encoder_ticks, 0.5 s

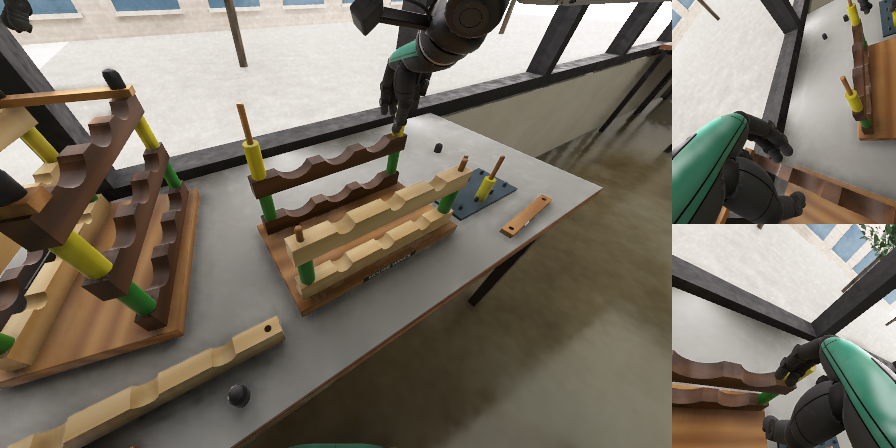R joints 142 39 -114 100 77 -58 62, 637 -104 1016, 20 2 -98, 97 10 20, 41, tips 15 19 124, 24 75 125, 7 75 125, -10 40 66, -22 39 60. L joints 127 68 -63 92 100 -100 5, 491 333 1162, 1 0 -100, -90 43 0, 40, tips 15 -19 124, 23 -74 125, 6 -75 126, -10 -41 66, -22 -39 59. Torso joints 146. Base. Head 0 30. Camera 202 0 1184, 70 0 -71, 0 -100 0
3667,2493,754,3186,2920,1391,2749,41,15,19,124,24,75,125,7,75,125,-10,40,66,-22,39,60,3495,2827,1331,3099,3183,913,2099,40,15,-19,124,23,-74,125,6,-75,126,-10,-41,66,-22,-39,59,146,0,0,2048,2046,2395

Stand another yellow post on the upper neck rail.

3624,2669,708,3135,2935,1489,2529,40,15,19,124,24,75,125,7,75,125,-10,40,65,-21,39,60,3494,2828,1331,3100,3183,914,2099,40,15,-19,124,23,-74,125,6,-75,126,-10,-41,66,-21,-40,59,146,0,0,2048,2045,2394
